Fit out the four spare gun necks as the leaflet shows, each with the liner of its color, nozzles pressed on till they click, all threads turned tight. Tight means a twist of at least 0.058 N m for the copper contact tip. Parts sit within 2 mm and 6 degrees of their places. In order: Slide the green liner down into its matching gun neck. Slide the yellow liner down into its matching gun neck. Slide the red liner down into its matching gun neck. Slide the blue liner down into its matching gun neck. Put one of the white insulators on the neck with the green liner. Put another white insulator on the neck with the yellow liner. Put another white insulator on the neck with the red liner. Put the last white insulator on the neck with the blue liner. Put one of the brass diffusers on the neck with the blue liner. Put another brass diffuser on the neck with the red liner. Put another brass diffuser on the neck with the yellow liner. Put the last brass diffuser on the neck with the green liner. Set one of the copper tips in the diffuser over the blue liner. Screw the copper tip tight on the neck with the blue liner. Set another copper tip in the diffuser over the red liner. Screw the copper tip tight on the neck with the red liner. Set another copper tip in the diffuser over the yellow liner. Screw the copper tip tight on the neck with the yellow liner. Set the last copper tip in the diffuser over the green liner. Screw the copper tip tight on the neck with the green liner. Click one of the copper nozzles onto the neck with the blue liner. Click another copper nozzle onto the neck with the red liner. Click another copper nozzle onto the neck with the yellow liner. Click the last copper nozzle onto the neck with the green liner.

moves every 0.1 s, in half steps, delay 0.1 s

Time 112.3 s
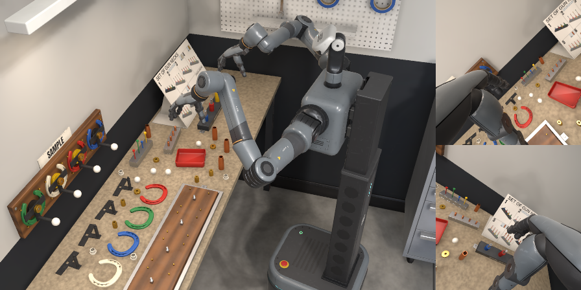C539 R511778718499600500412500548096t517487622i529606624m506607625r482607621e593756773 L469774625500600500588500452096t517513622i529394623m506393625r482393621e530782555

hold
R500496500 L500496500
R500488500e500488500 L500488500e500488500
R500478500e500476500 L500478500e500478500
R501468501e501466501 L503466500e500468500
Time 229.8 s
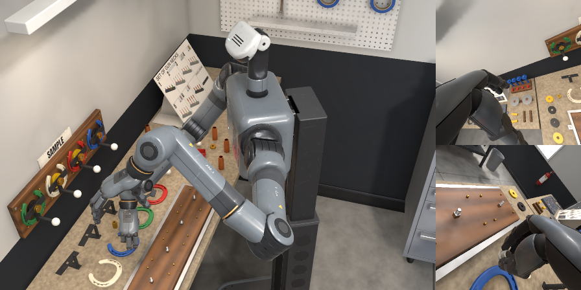C539 R415849543488599499504500400012t517532624i525560624m506559625r487540558e474794635 L436726463500600500599500514096t517513622i529394623m506393625r482393621e527734444

R512460579500532500500t501514496m500491496r500501499
R514466591500532500500t501513496r500501499
R518470600500532500500r500501499
R519476604500532500500r500501499
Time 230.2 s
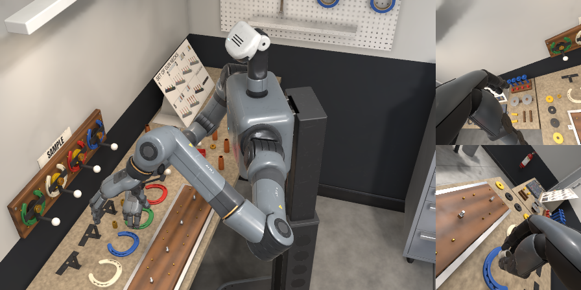C539 R418840560488599502480499402011t517532623i525560624m506559626r487541557e486796650 L436726463500600501599500514096t517513622i529394623m506393625r482393621e527734444

R518482605501532499500
R518488605501532499500e578492551
R519492604500532500500e580488546
R519494604500532500500e580482543
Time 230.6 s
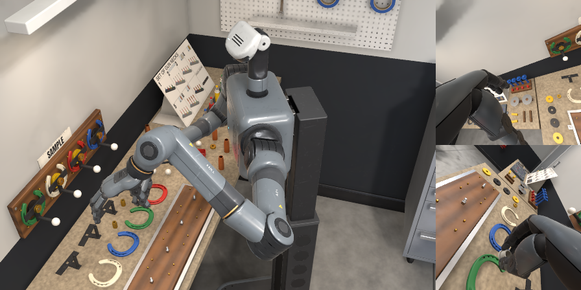C539 R422836583489599504457499410011t517532623i525560624m506559626r486542556e502795663 L436726464500600500599500514096t517513622i529394623m506393625r482393621e527734444

R518494605501530499500e577478537
R519494607503530500500e577476532
R521496605501532501500
R522496604500532500500
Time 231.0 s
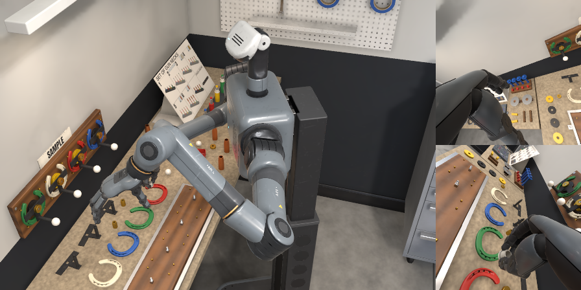C539 R427834606490599506437499423011t517532623i525560624m506559626r486542556e520790672 L436726463500600500599500514096t517513622i529394623m506393625r482393621e528734444

R522496604501532499500
R525496604501532499500
R526496605501532501500
R528494603501532501500
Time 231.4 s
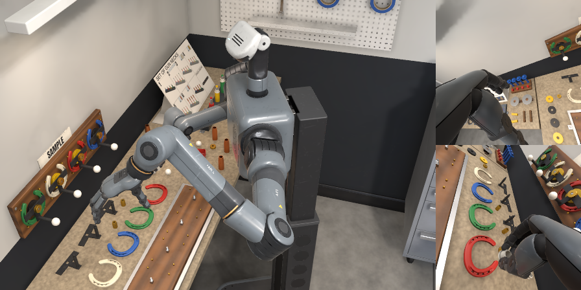C539 R432833629492599508420499441011t517532623i525560624m506559626r486542556e536783676 L436726463500600500599500514096t517513622i529394623m506393625r482393621e528734444

R529494602501532499500
R529494602501532499500
R531496603501532501500e554480482
R532496602501532501500e550484478
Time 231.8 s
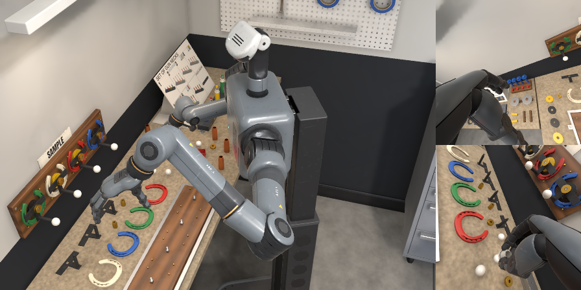C539 R438832652494599510408499462011t517532623i525560624m506559626r486542556e550777675 L437726463500600500599500514096t517513622i529394623m506393625r482393621e528734444

R535494602501532499500
R536494600501532499500
R536496600500532500500t500509497i500496499m500493496
R536496600501532501500m500492496
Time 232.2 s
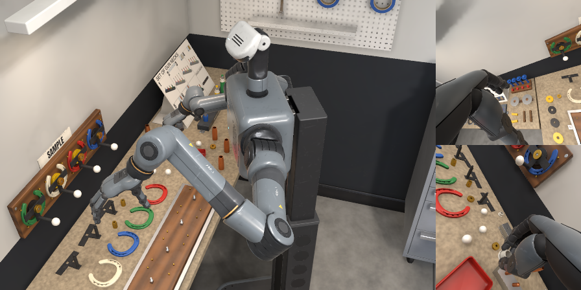C539 R446831674497599511401498485011t517532623i525560624m506559626r486542556e560773671 L437726463500600500599500514096t517513622i529394623m506393625r482393621e527734444

R539496600503532500500t500509498m500493497
R540494599503532500500t500510498
R543494598500532500500
R543494598500532500500
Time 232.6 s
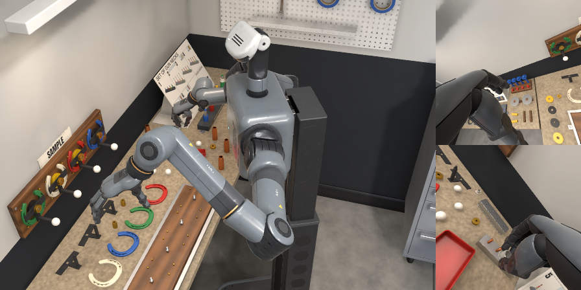C539 R455830697499599512400498510012t517532624i525560624m506559625r486542556e565770668 L436726463500600500599500514096t517513622i529394623m506393625r482393621e527734444

R543494598500532500500
R543494598503532500500
R544494597503532500500
R543494596500532500500t501511497m500492496
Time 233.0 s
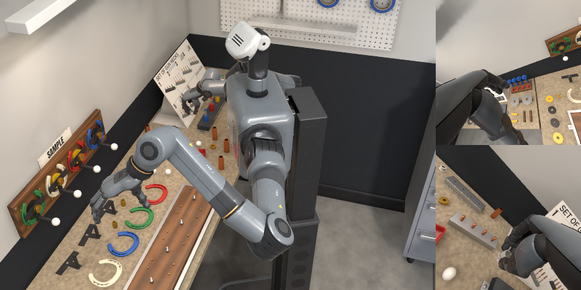C539 R464828718502599511406498534012t517532624i525560624m506559625r486542556e567769667 L436726463500600500599500514096t517513622i529394623m506393625r482393621e527734444

R542494597500532500500t501510497m500492497
R543494598503532500500
R544496597503532500500t501511497i500495499m500491496
R543498593501532499500t501513496
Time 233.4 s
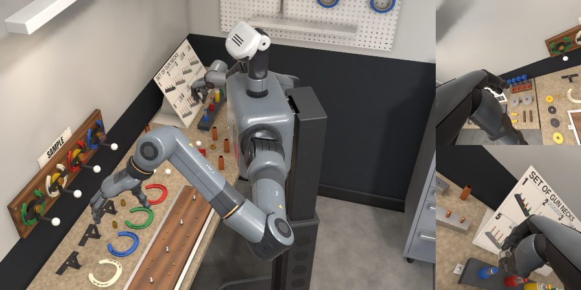C539 R474827740504599510417498555011t517532624i525560624m506559626r486542556e565770669 L437726463500600500599500514096t517513622i529394623m506393625r482393621e527734444

R537500585500532500500i500494498
R530506571503532500500
R522516550503530500500
R511526526503520500500
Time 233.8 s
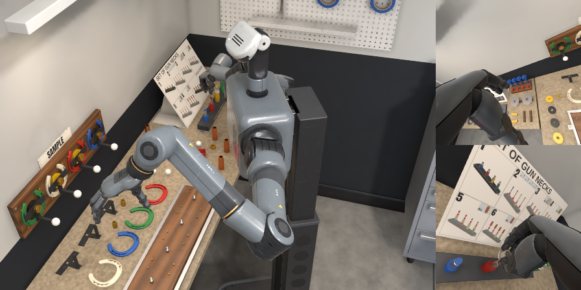C539 R483828758506599509433498574011t517532624i525560625m506559626r486542556e559772672 L437726464500600500599500514096t517513622i529394623m506393625r482393621e527734444

R503530508501510499500t500511497i500495499
R500520500t500510497i500496499m500492496
Rt500509498
hold
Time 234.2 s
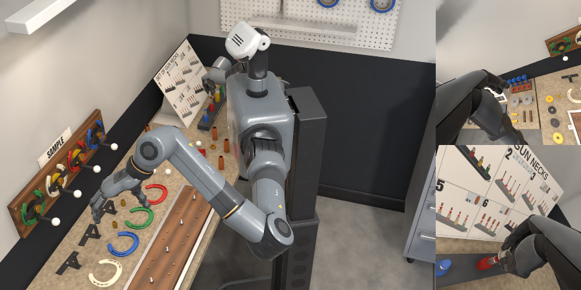C539 R484833762508599508441498580011t517532624i525560625m506559626r486542556e555776672 L436726463500600500599500514096t517513622i529394623m506393625r482393621e527734444

hold
R501504501504500501500
R503508500509500502500
R501510499
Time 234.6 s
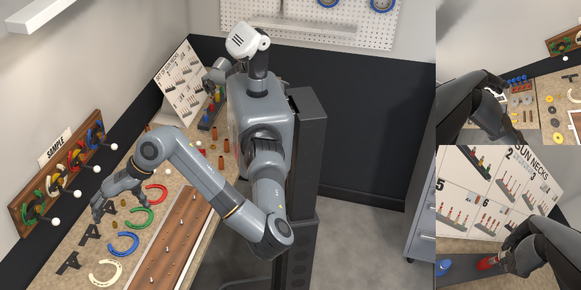C539 R484833762508599510441496580012t517531624i525560625m506559625r486542556e556776671 L437726463500600500599500514096t517513622i529394623m506393625r482393621e527734444

R499510499
R500510500
R500508500
R500508500
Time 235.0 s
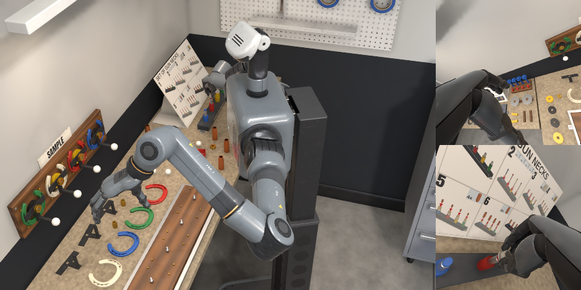C539 R485835762507599512441494580012t517531624i525560625m506559625r486542556e555778670 L436726463500600500599500514096t517513622i529394623m506393625r482393621e527734444

R500508500
R500508500
R500508500
R500508500
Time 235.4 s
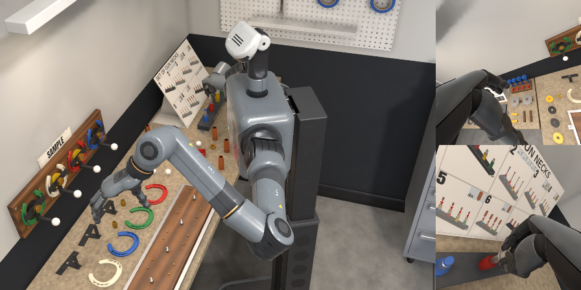C539 R485837762507599512441494580012t517531624i525560625m506559625r486542556e555779669 L436726463500600500599500514096t517513622i529394623m506393625r482393621e527734444

R500508500
hold
hold
R500500500
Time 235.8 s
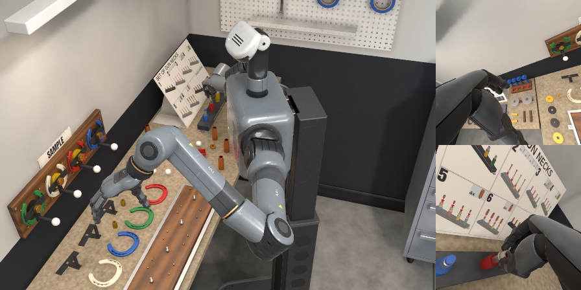C539 R485839762507599512441494580012t517531624i525560625m506559625r486542556e554779669 L436726463500600500599500514096t517513622i529394623m506393625r482393621e527734444

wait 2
R500506500
R500516500
R500522500
R500524500
R500524500
